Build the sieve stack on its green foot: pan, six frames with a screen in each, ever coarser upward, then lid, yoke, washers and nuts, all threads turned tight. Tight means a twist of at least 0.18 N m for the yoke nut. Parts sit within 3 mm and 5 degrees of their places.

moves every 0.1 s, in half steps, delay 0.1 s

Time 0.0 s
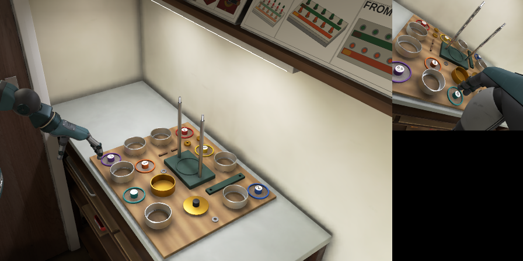C535 R415694483500600501599500517096t515488623i521606624m504606625e304615459

hold
R506504481500506500500
R516510452500514500500
R527516422500522500500
R534520401498528500500
R538522393498528500500
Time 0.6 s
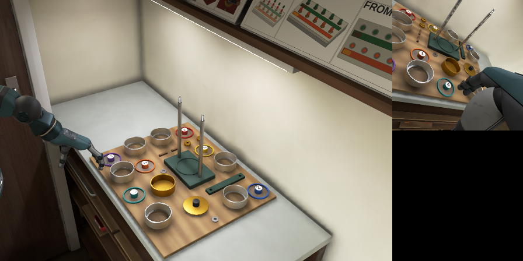C535 R420697469499600501600500502096t515488623i521606624m504606625e308614461

R537522391498528498500
R531520402498524498500
R521516423498518500500
R514508448498510500500
R505502473498504498500
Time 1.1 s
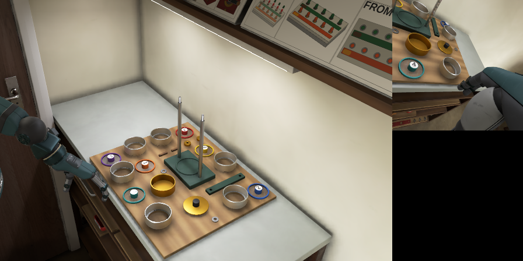C535 R427701448499600500599501484096t515488623i521606624m504606625e318613462

hold
hold
hold
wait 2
R500496500
R500490500e502488500
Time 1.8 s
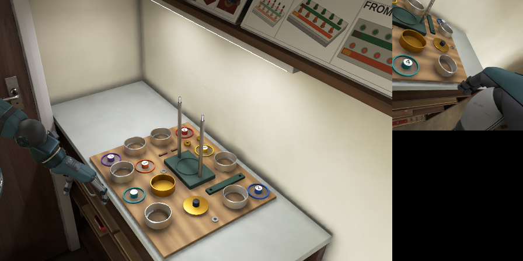C535 R427701447500600500599500483096t515488623i521606624m504606625e318613462

R500482500e502478500
R500476500e502472500
R500470500e502468500
R500460500e500462500
R500454500e500458500
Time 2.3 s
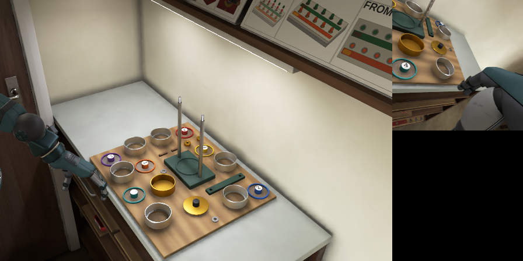C535 R427694447500600500599500483096t515488623i521606624m504606625e318606462

R500450500e498458500
R500450500e498458500
R500452500e498458500
R500456500e500458500
R500456500e500458500
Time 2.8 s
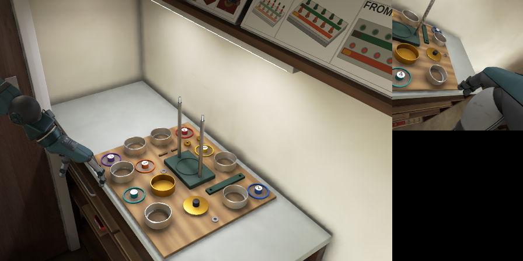C535 R427681447500600500599500483096t515488623i521606624m504606625e317594462

R500460500e502458500
R502460500e502458500
R502458500e500458500
R500458500e500458500
R500456500e500458500
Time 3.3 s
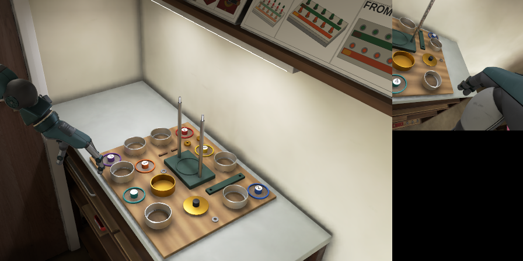C535 R427670447500600500599500483096t515488623i521606624m504606625e317583462

R500458500e500458500
R500460500e500458500
R500458500e500458500
R500458500e500458500
R500460500e500458500
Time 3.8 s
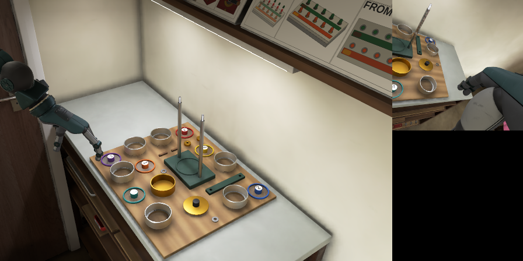C535 R427659447500600500599500483096t515488623i521606624m504606625e317572462

R500458500e500458500
R500458500e500458500
R500458498e500458500
R500458498e500458500
R500458500e500458500
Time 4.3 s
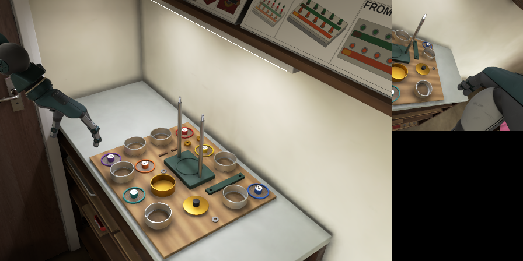C535 R427647447500600500599500483096t515488623i521606624m504606625e317560462

R500458500e500458500
R500460500e502458500
R500458500e500458500
R500458500e500458500
R500458500e500458500
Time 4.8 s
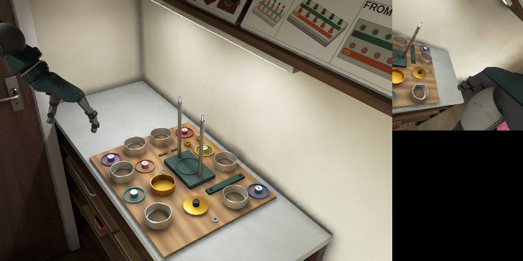C535 R427636447500600500599500483096t515488623i521606624m504606625e317549462

R500458500e500458500
R500456500e500458500
R500458500e500458500
R500460500e502458500
R500458500e500458500
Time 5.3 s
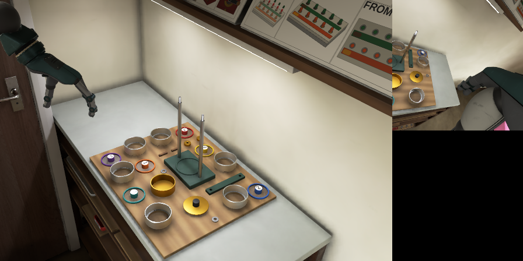C535 R427625447500600500599500483096t515488623i521606624m504606625e317538462

R500458500e500458500
R500460500e502458500
R500464500e504458500
R500470500e506458499
R500478500e504470500
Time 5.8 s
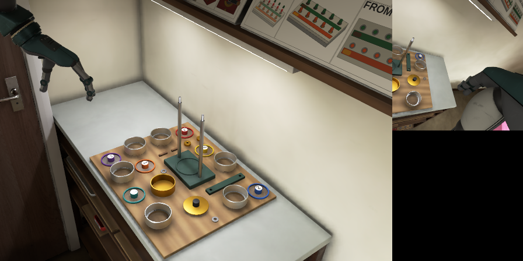C535 R427614447500600500599500483096t515488623i521606624m504606625e318526462

R500486500e502484500
hold
hold
hold
hold
B500500499
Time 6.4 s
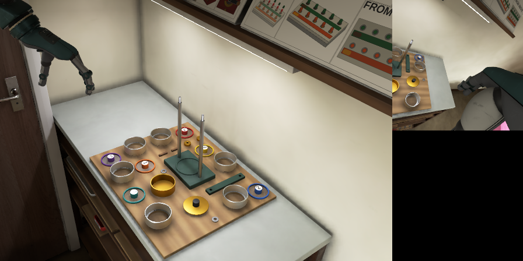C535 R427612447500600500599500483096t515488623i521606624m504606625e318524462

B503500492
B507500480
R502500498 B511500467
B514499456
B517499446
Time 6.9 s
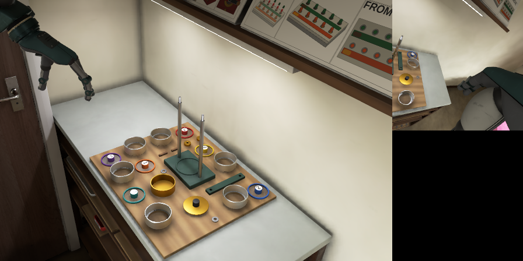C535 R430612437500600500597500474096t515488623i521606624m504606625e322524462

B520499438
R502500498 B523499431
R502500498 B525498426
B526498422
B526498422
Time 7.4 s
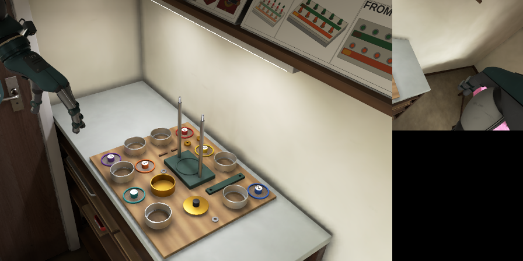C535 R432612406500600500587500450096t515488623i521606624m504606625e335524458

B525498425
B524498427
B522498433
B520499440
B517499449
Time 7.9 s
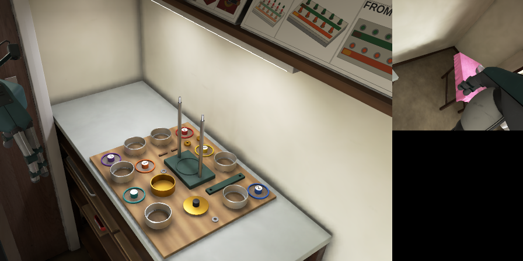C535 R427612377500600500572500431096t515488623i521606624m504606625e344524452

B514499457
B510499469
B506500482
R500498502 B503500495
B502500506
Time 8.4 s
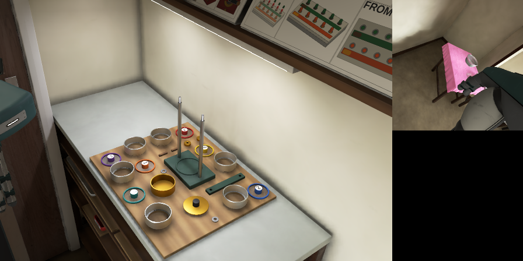C535 R422612364500600500564500423096t515488623i521606624m504606625e350524447

R500500502 B504500517
B507500528
B510500539
R502500500 B513500549
B515500558
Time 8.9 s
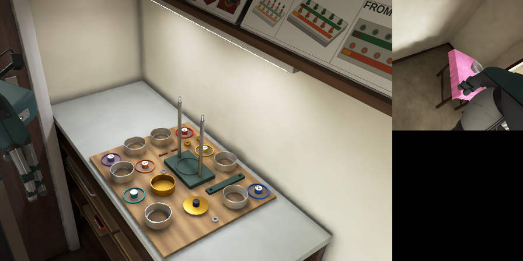C535 R435612372500600500572500431096t515488623i521606624m504606625e354524446

B517501565
R502500502 B518501571
B520501576
B521501580
B521501582
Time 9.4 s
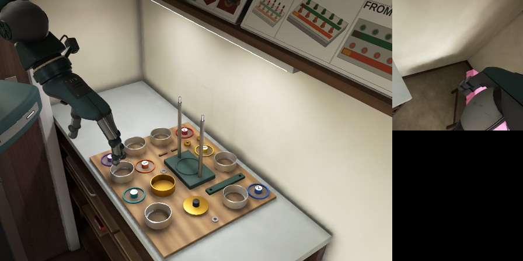C535 R462612397500600500588500452096t515488623i521606624m504606625e364524447

B521502583
B521502582
B520502578
B519501573
B518501567
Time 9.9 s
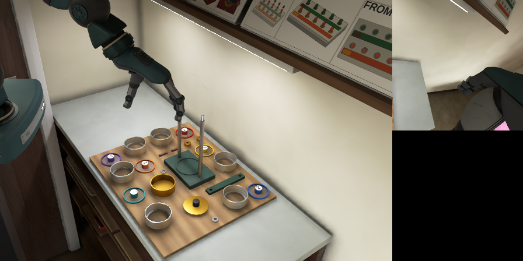C535 R483612430500600500598500479096t515488623i521606624m504606625e375524450

B516501561
R500500500 B514501553
B511501543
B509501533
R498500498 B506501522
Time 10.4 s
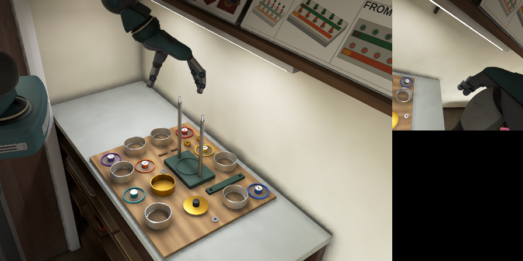C535 R491612454500600500600500497096t515488623i521606624m504606625e381524454

B503500511
R500500498
hold
hold
hold
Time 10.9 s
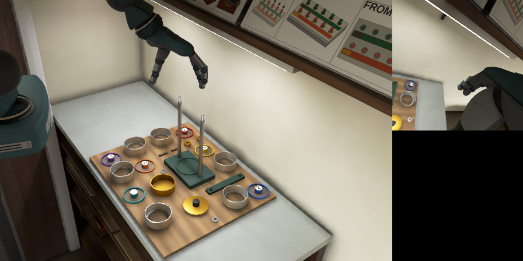C535 R491612456500600500600500499096t515488623i521606624m504606625e382524454

hold
Ri499500500m500491500
Ri497500500m500470494
Ri495500500m501447474
Ri495500500m502449453
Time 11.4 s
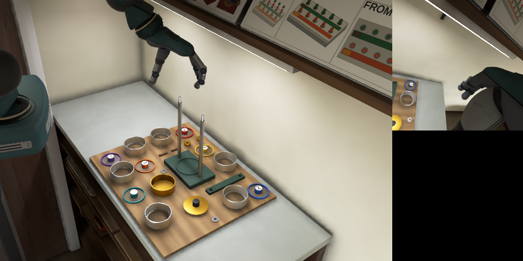C535 R492612456500600500600500499086t515488623i518605624m505574618e382524454

Rm501470457
hold
hold
hold
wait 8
R497526510500498500500t500503501i500495502
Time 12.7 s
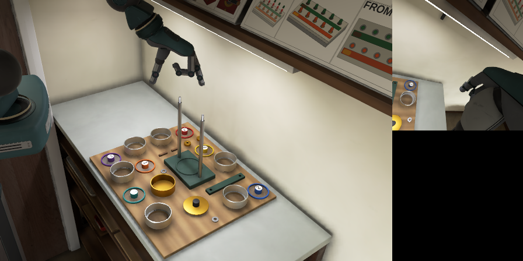C535 R492612456500600500600500499072t515488623i515605624m506544575e382524454

R492556519500494500500t500505501
R491580527500492500500t500504501
R490592533500492500500t500503501i500495501m500500499
R488596534500492500500i499500500
R486598536500490500500i500501500
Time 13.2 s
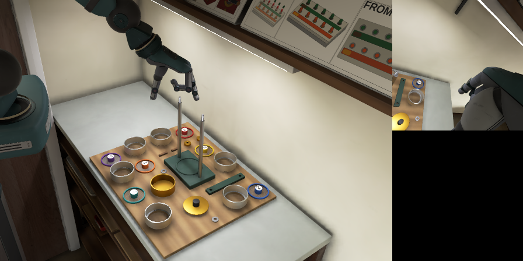C535 R489630462500600500600500505064t515492624i515598626m506544575e392524454

R486598536500490500500
R488598536500490500500
R488598536502492500500
R488598538502492500500
R486598536500490500500
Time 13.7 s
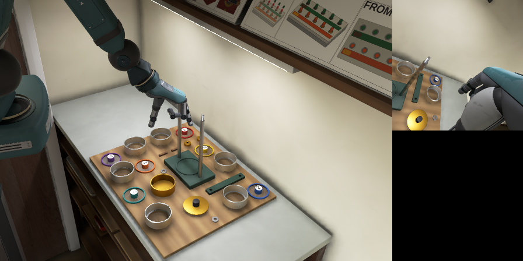C535 R486657471500600500599501513064t515493625i515601625m506544574e415530458

R486598536500490498500
R486598536502490498500
R488596536500490500500
R488598536500490500500
R488598534502492500500
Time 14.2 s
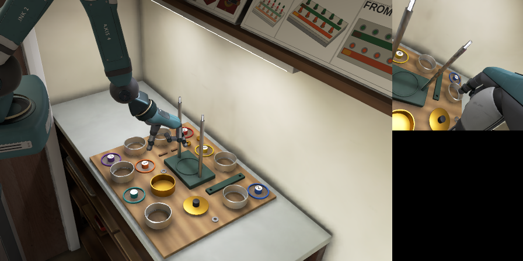C535 R483683480500600499597501523064t515493625i515600625m506544574e440546467

R489596529502492500500
R491590523500494500500
R494574515500496500500
R497552506
R498528502
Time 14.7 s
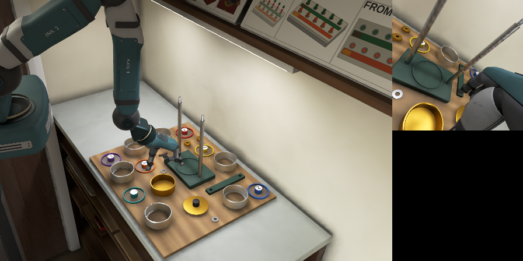C535 R481706486499600500596501528064t515493625i515600625m506544574e455566475

hold
hold
hold
R496506502
R493514505500498498500
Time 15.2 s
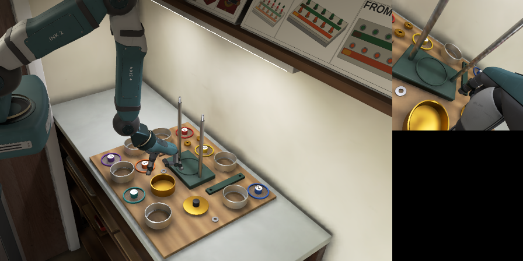C535 R480709486499600500596500528064t515493625i515600625m506544574e456568475

R493518507
R493522505500498500500
R494546503500498500500
R498568500
R500566500
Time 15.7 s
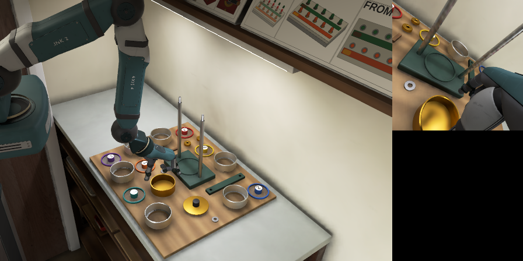C535 R479719488500600500595500530064t515493625i515600625m506544574e460579478

R500546500
R500522500
R500506500
hold
hold
Rt500510500i500490500
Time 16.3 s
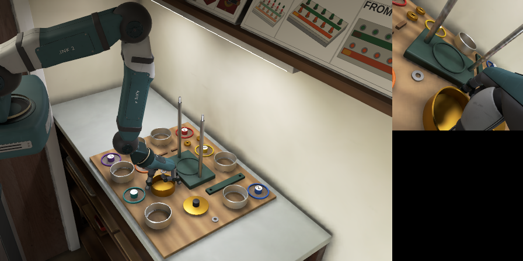C535 R479725488500600500595500530064t515493625i515600625m506544574e462585478

Rt500505501i500496501
Rt500513502i500489502m501500497
Rt500519502i500482502
R500498500t500522502i501477502m500500497
R500496500t500523500i501477501m500500497
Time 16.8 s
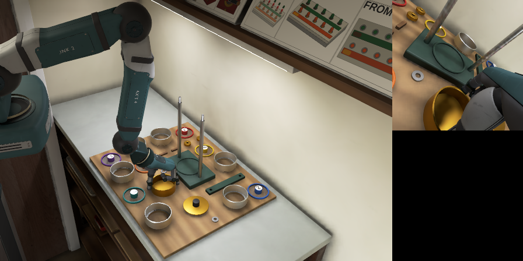C535 R479725488500600500595500530053t515500626i515593627m506544571e462585478

R502484504m500500497
R507470509500498500500t501523500m500500497
R521462522500496500500i501480501m500500497
R537460540500492500500
R551464558500490500500m500500497
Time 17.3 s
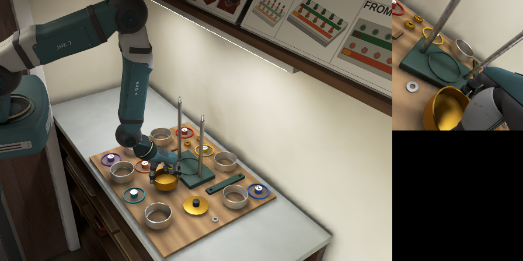C535 R483718492500600500594500533053t515500625i515591627m506544567e459577480

R558472568500490500500
R558482568500490500500m500500497
R556490564500492500500
R545502553500494500500
R531516537500496500500
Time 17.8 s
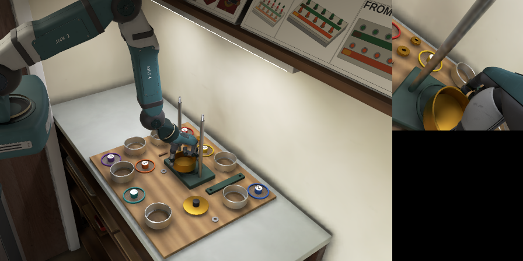C535 R498714509500600500591500541053t515500625i515592627m506544563e456576486

R517518520
hold
hold
hold
R498502502500498496500
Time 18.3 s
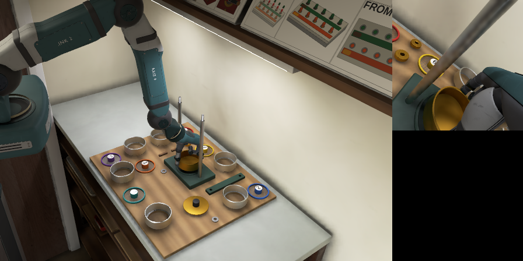C535 R500717511500600500591500542053t515500625i515592627m506544563e456578487

R498508502499496494500
R498512500
R498512500t502524501m500501499
R500512500
R500510500
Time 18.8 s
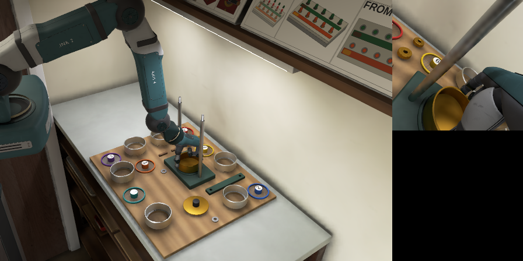C535 R500720512502600500590498543053t515500625i515592627m506545562e457582488

R500506500
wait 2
R500502500t501512501i500490501
Rt500499500i500499500
Rt500498500i500502500
Rt500498500i500502500
Rt500494499i500506499m500499503
Rt500492498i500509497m500499506
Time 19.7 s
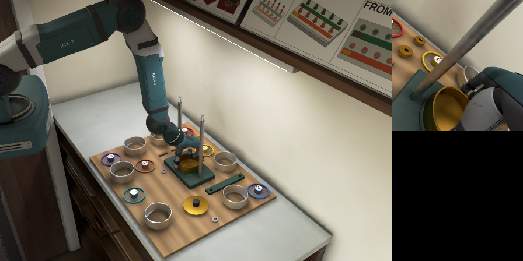C535 R500720512502600500590498543059t515496625i515596627m506545562e458582488

Rt500492498i500510497m500500507
Rm500500506
Rt500498500i500504499m500500506
hold
R498484500
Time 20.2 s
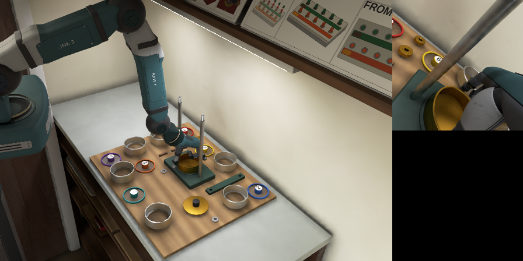C535 R500721512502600500590498543072t515487623i515606624m506544572e458582488

R496458500m500500501
R481446496500498500500
R453454492
R426468487500496500500
R404480485500494500500
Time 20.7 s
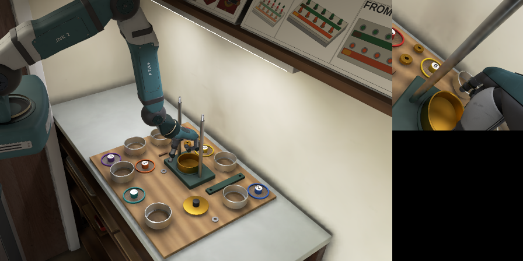C535 R493710510503600500590498544071t515488623i515605624m506544574e453571487

R391490483500492502500
R387496481500492502500
R387500481500490502500
R387504483500488502500
R391508485498488502500
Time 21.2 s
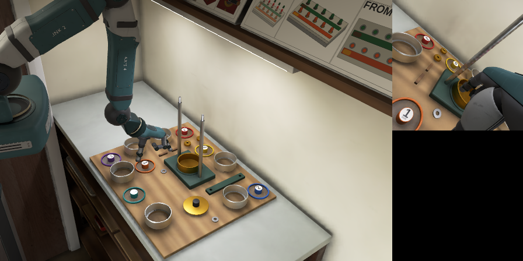C535 R464708505502600501586498551071t515488623i515605624m506544574e449569493

R397514484500488502500
R418524488500490502500
R447534492500492502500
R471530497
hold
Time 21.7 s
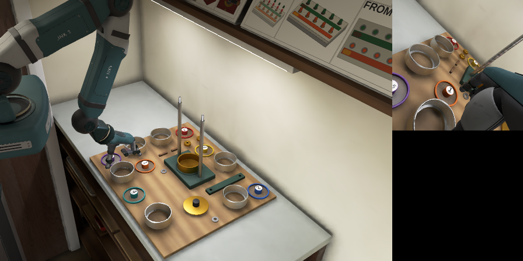C535 R443714502501600500581499559071t515488623i515605624m506544574e449581501

hold
hold
R498504500498498502500t500504501i500495501
R496510498
R498520498
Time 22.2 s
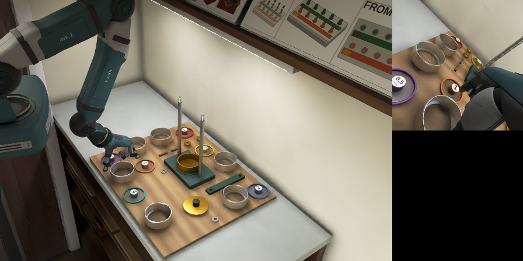C535 R442716502500600500580500560068t515490624i515602625m506544574e449582502

R500526500t500502500
R500530500
R500530500
R500526500
R500518498
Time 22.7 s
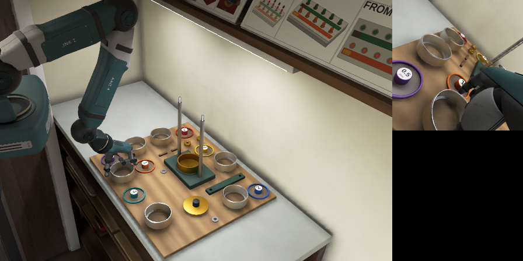C535 R442723502500600500580500560064t516493624i515600625m506544574e451590504

R500510500
hold
hold
hold
Rt500507500i500493500
hold
